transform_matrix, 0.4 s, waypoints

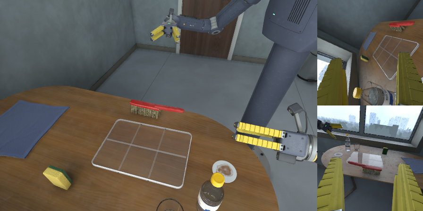R 528 -286 276, 45 89 -7, 89 -45 2, 110. L 495 354 248, 75 -63 -17, -51 -41 -75, 110. Camera 769 613 650, -15 -72 -68, -97 24 -3
right matrix: 0.009 0.893 0.449 0.528 0.074 -0.449 0.891 -0.286 0.997 0.025 -0.071 0.276; gripper: 0.110
left matrix: -0.409 -0.514 0.754 0.495 -0.656 -0.409 -0.635 0.354 0.634 -0.754 -0.169 0.248; gripper: 0.110

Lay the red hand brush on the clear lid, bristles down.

right matrix: 0.010 0.893 0.449 0.528 0.073 -0.448 0.891 -0.286 0.997 0.024 -0.070 0.277
left matrix: -0.659 -0.291 0.694 0.510 -0.734 0.048 -0.677 0.297 0.164 -0.956 -0.245 0.222
